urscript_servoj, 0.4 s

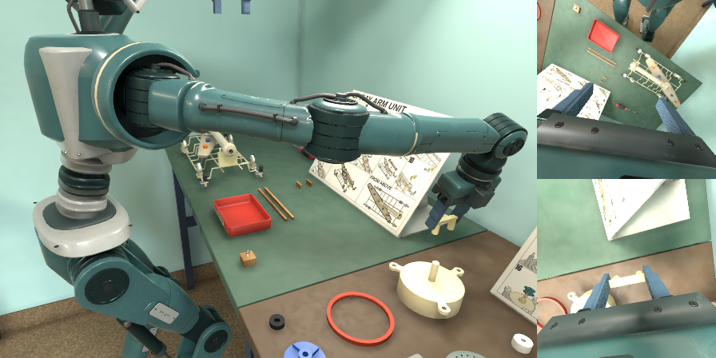R joints 81 63 -87 40 -72 86 -97, 495 -570 91, 9 28 -96, 95 -30 0, 56. L joints 141 3 -93 65 -42 111 -109, 352 -27 492, -1 2 -100, -1 100 2, 110. Torso joints 388. Base. Camera -179 -807 466, 58 70 -42, 77 -64 0
servoj([1.4224, 1.0944, -1.5153, 0.7017, -1.2579, 1.5028, -1.6846]) # right
rq_move(125) # right
servoj([2.4684, 0.0537, -1.6157, 1.1397, -0.7281, 1.9338, -1.9081]) # left
rq_move(0) # left
set_torso([0.388])
set_base([0.000, 0.000, 0.0000])

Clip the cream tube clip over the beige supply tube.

servoj([1.4196, 1.0996, -1.5152, 0.7121, -1.2597, 1.4930, -1.6821]) # right
rq_move(148) # right
servoj([2.4671, 0.0516, -1.6165, 1.1363, -0.7289, 1.9344, -1.9098]) # left
set_base([-0.064, 0.021, 0.0000])
